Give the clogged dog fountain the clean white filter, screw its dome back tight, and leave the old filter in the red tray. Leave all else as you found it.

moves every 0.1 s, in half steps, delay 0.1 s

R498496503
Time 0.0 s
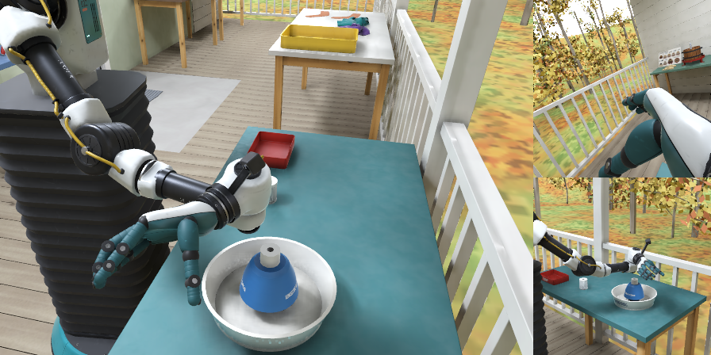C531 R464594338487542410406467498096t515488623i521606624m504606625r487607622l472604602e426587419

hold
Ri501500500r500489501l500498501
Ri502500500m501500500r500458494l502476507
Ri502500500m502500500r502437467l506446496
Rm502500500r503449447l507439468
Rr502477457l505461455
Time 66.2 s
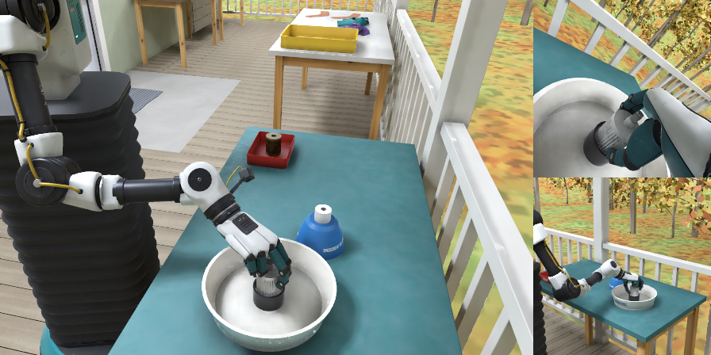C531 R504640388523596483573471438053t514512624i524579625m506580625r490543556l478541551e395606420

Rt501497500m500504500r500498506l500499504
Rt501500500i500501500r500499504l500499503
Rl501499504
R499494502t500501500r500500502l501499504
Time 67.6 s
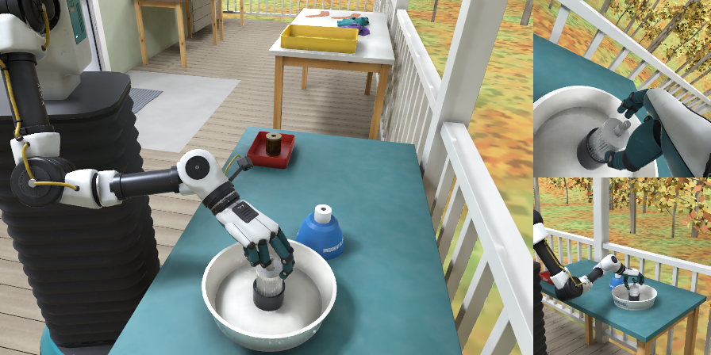C531 R505629389523596485577472442062t515508624i524586625m506585625r490540566l478539560e396603413

R537450552502470511500
R550484569504466512500
R557502576503466514500
R557508579503466514500
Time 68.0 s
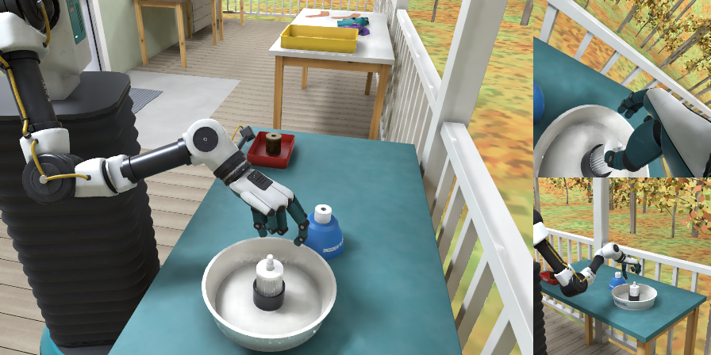C531 R512621399518598490589480459062t515508624i524586625m506585625r490540566l478539560e407603420

R557510579504464512500
R556510578504464512500
R556510578505464513500
R554510576504466512500
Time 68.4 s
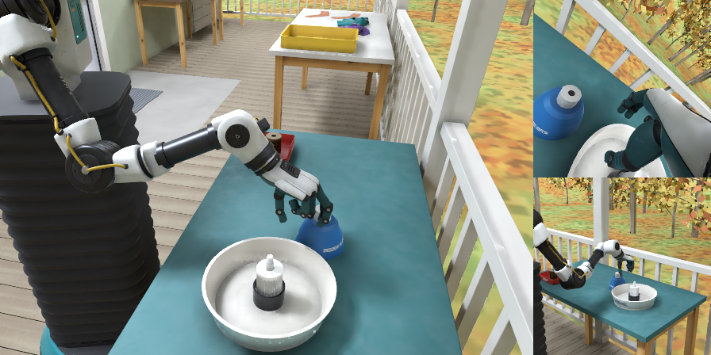C531 R524623415510599496598490482062t515508624i524586625m506585625r490540566l478539560e421601432

R554510574504466512500
R548508567502470511500
R539504556502474508500
R524502539502484504500
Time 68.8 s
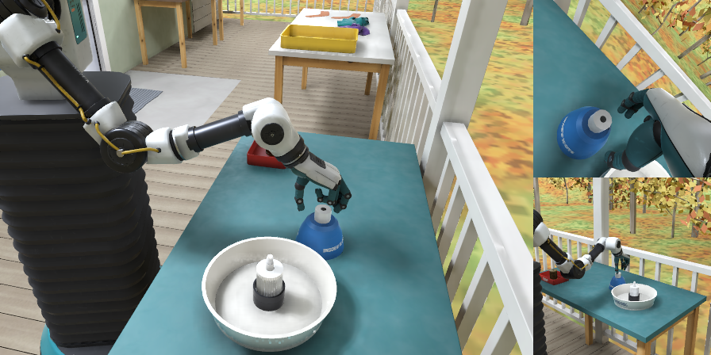C531 R534626430501600499600499504062t515508624i524586625m506585625r490540566l478539560e434594442

R510498517502492501500
R499496504
hold
hold
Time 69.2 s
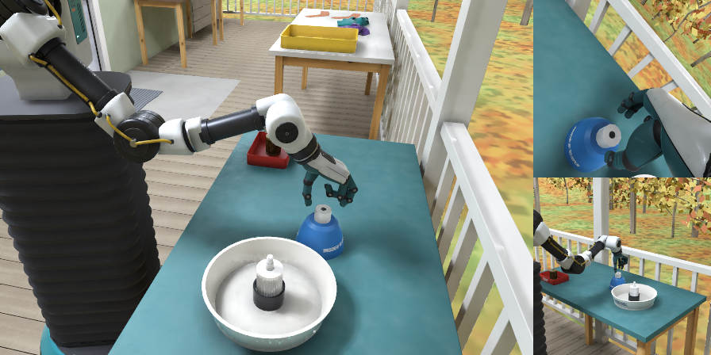C531 R536627433500600500600500510062t515508624i524586625m506585625r490540566l478539560e435592443

hold
hold
hold
R497498501
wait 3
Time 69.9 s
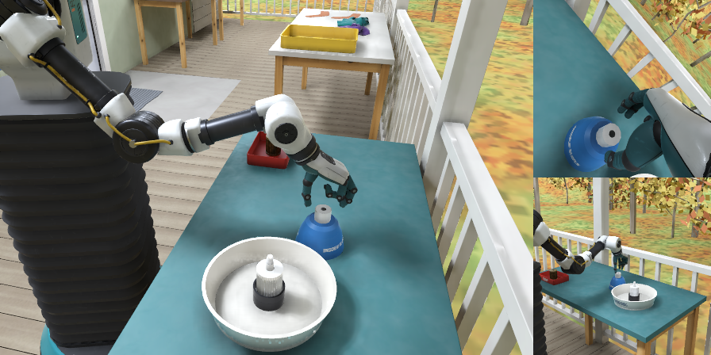C531 R536627433500600500600500510062t515508624i524586625m506585625r490540566l478539560e435593443

R496514502t500505500i500495500m500495500
R496532502498502499500
R496540502t500505500i500495500m500495500
R499530502t500503500i500499500m500499500
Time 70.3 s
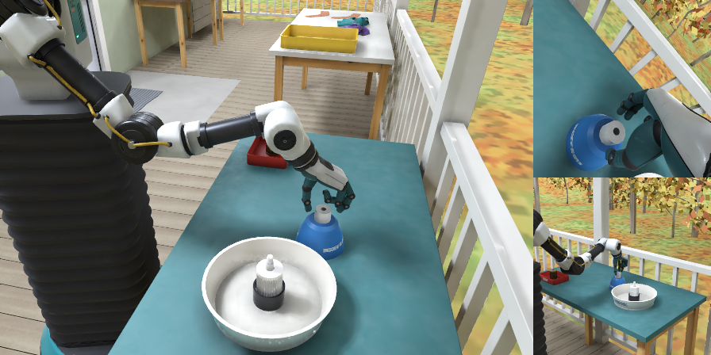C531 R536632433500600500600500509053t515513624i524581625m506581625r490540566l478539560e434594443

R497518501t500508499i499496499m500496499r500500498l501501499
Rt500502500i500498500m500498500r499500500l501500500
R496496502500500500500t500499500i500499500m500499500r500500501
Ri500501500m500501500
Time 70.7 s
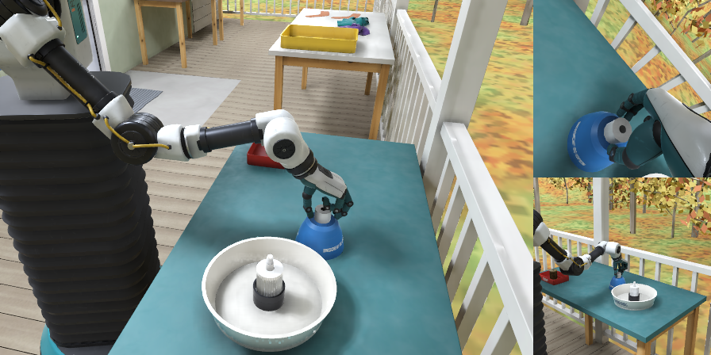C531 R536635433500600500600500509047t515516624i524578625m506578625r490540566l479539559e434594443

Ri500501500m500501500
Rt500512500i500488500m500488500
Rt500512500i500488500m500488500
R499496502t500508500i500492500m500492500
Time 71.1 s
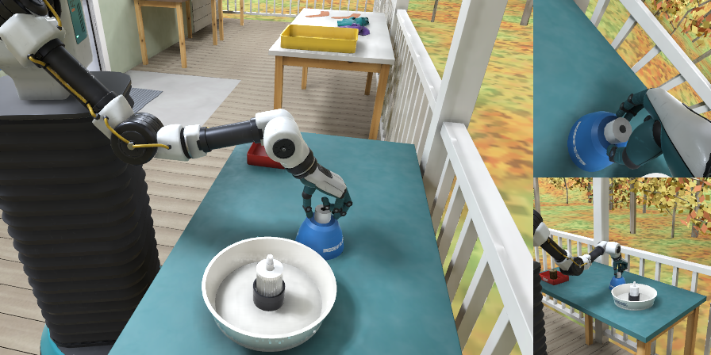C531 R536635433500600500600500509033t515522624i524570625m506570625r490540566l479539560e434594443

Rt501509498i499497499m500498499r500500499l500500499
Rt502522493i499492497m500492496r500500497l500500498
Rt503533488i498485496m499486494l501500497
R499476502500496500500t503530489r500500497
R499442502500490500500t503531489i498482495m500483494r500500497l501501497
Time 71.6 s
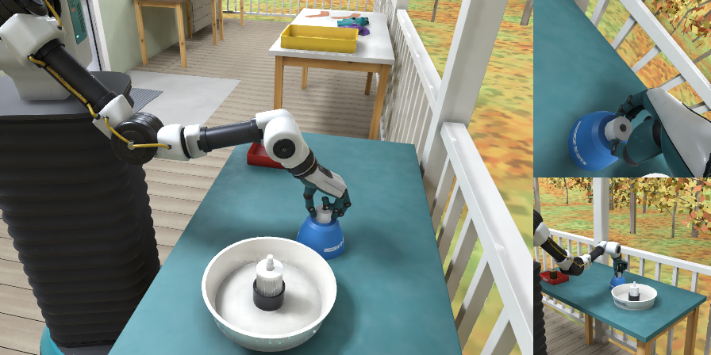C531 R536635433500600500600500509029t515526623i524571625m506570625r490540564l479539557e434594443

R493412493500484500500t503530489m500483494r500500497
R482402477500480500500t503528490m500484494r500500497l500500498
R465408456500476500500t503526491i497485496m500486495r500500497l500500498
R450424436500474500500t502524493i497487497m500488496l500500498
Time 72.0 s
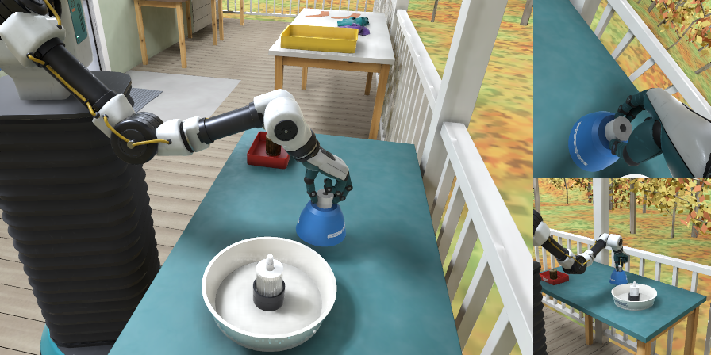C531 R534619430500600500598500521029t515525624i525569625m506569625r490540560l479539554e435591435

R438442421502472501500t502523493r500501497l500501498
R435448414502472501500t502522494i498488497m500489496
R435452414502474501500t502521494l500501499
R434454416502474501500t502520494i498489497m500490496r499501499l500501499
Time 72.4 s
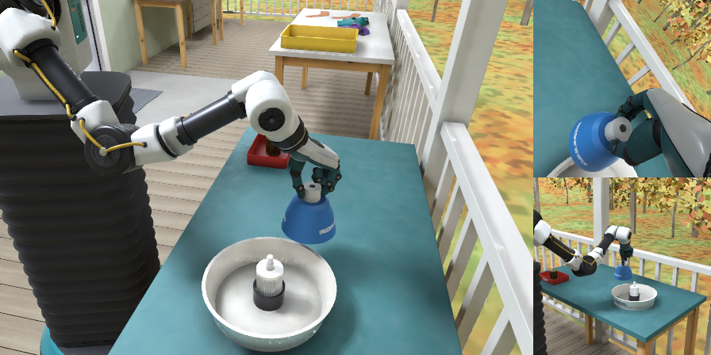C531 R523608413500600500592500539030t515525624i524570625m506569625r491541557l479540552e427587414

R434458413500472500500m500490497
R432464412500472500500r499501499l500501499
R438482418502470501500t502522494r500502499
R449512433502470501500
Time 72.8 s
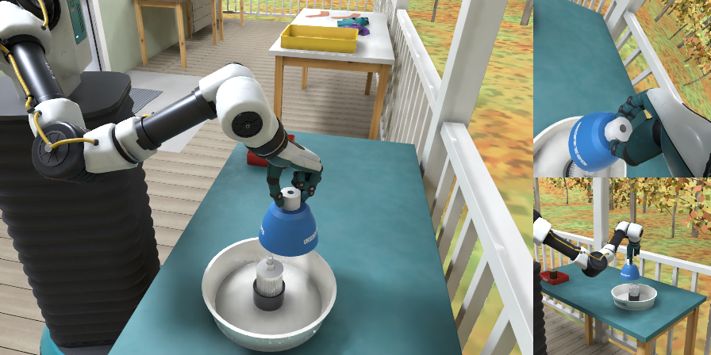C531 R510601396500600499583500556030t515525624i524570625m506570625r490542556l478542551e415575394

R468536458502474501500i499488497m499489496
R483546483500480500500
R496536499500488500500
R498518503
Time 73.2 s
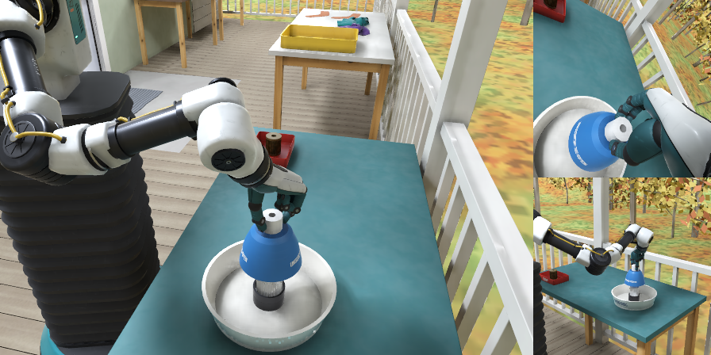C531 R504608388500600500572500569030t515525624i524570625m506569625r490543556l478542551e414574392

R499502502
hold
hold
R497512501499490502500
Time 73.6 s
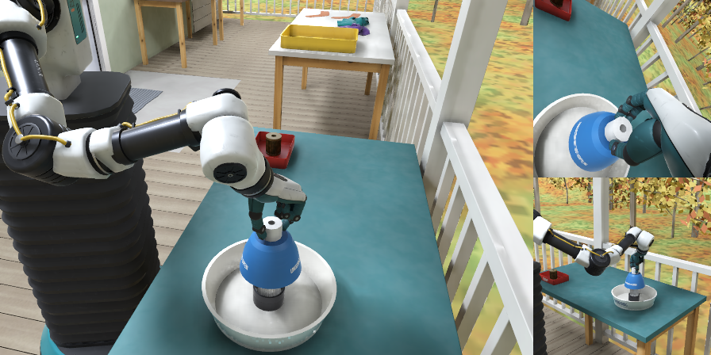C531 R504610388500600500572500570030t515525624i524569625m506569625r490543556l478542551e414575392

R497530501499480502500
R498540503500474500500
R499536502498476499500
R499532502498476499500
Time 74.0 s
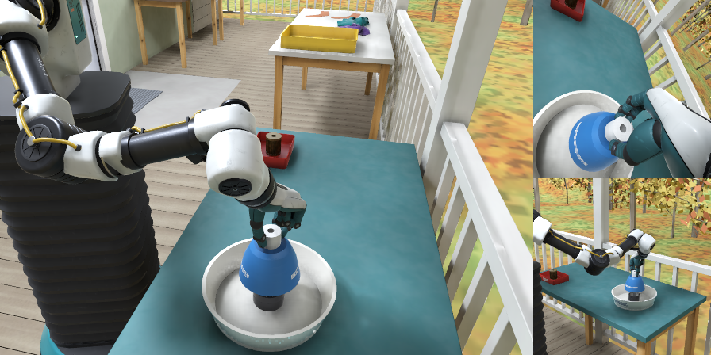C531 R504617388500600500562500579030t515525624i524569625m506569625r490543556l478542551e419576397

R498526503500476500500
R496518502500474500500
R496512502500476500500
R498506503
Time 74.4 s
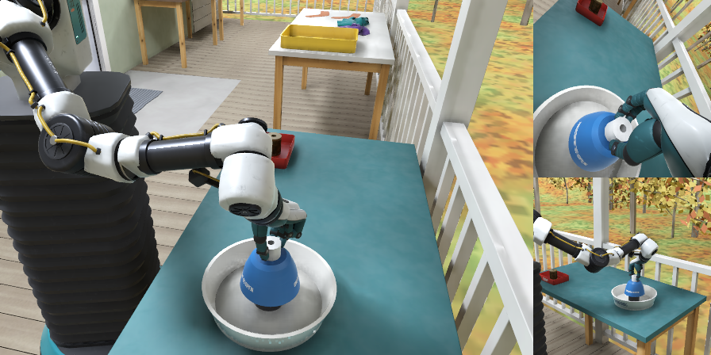C531 R504622387500600500547500588030t515525624i524569625m506569625r490543556l478542551e426575401

hold
Rt502520494m501491497
hold
R496498502500498500500
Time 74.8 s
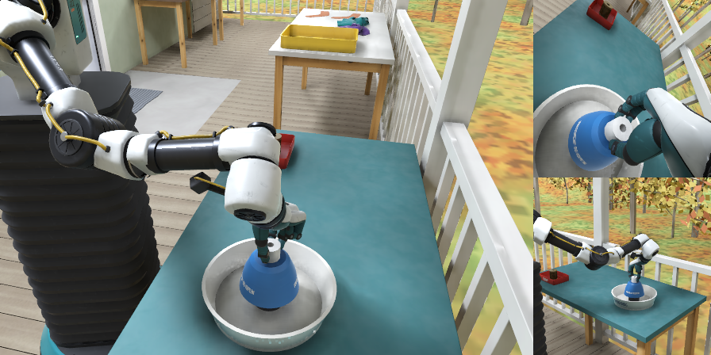C531 R505623388500600500544500590030t516525624i525570625m506569625r490543556l478542551e427575402

hold
hold
Rt501521494m500490497
R497498501497516501500
R497498501497544501500
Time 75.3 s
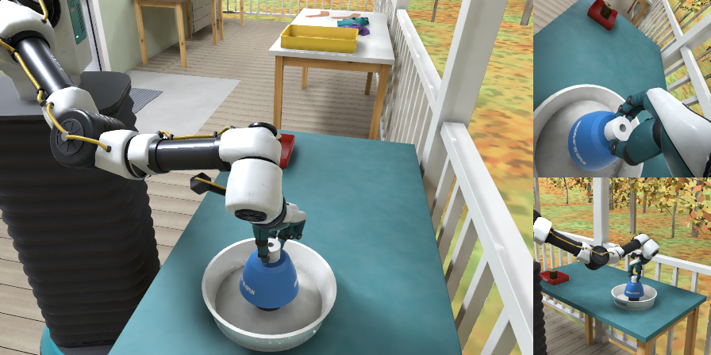C531 R505623388500600500544500590030t516525624i525570625m506569625r490543556l478542551e426576402

R496498499498570499500
R496498499500584500500
R497498501500586500500
R499498502498588499500
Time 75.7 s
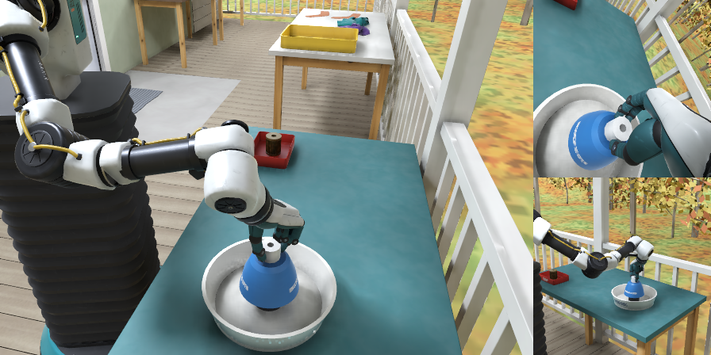C531 R504623388499600499576501565030t515525624i525570625m506569625r490543556l478542551e413580395

R499498502499590497500
R499498502499590497500
R499498502498594499500
R501498503498598499500
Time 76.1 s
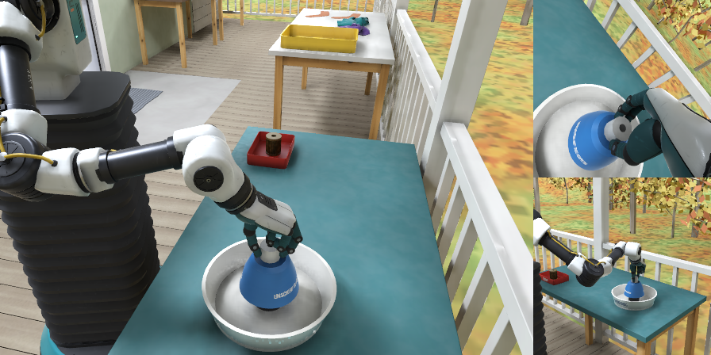C531 R504623388500600500600500502030t515525624i525570625m506569625r490543556l478542551e401587396

R502498501498606499500
R502498501498612499500
R502498501499616502500
R500498500499616502500t503521494i497489497m500492497
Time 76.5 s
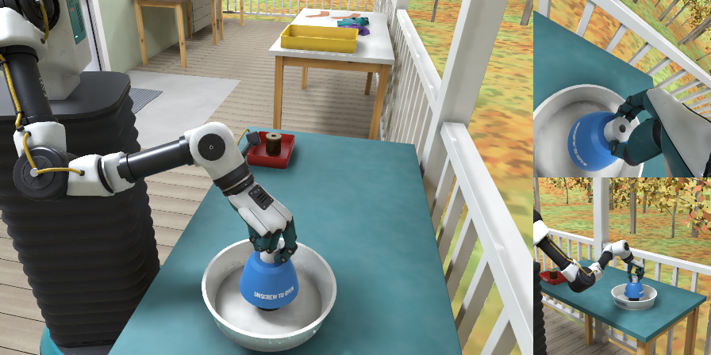C531 R504623388500600500575500434030t515524624i525569625m506568625r490543556l478542551e410598415

R500498500497616501500
R500498500497616501500
R500498500499616502500t504523493
R500496500499612502500t504525493
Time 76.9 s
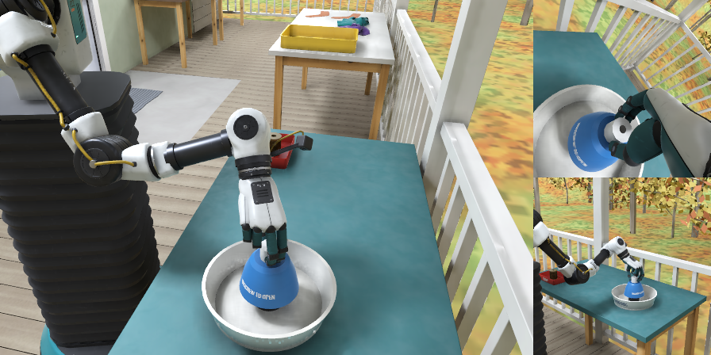C531 R504623388500600501505501400030t514523624i524568625m506568625r490543556l478542551e429595431

R500496500497598501500
R500496500497580501500
R498496499497548501500
R498496499500520500500t507524493m500491497
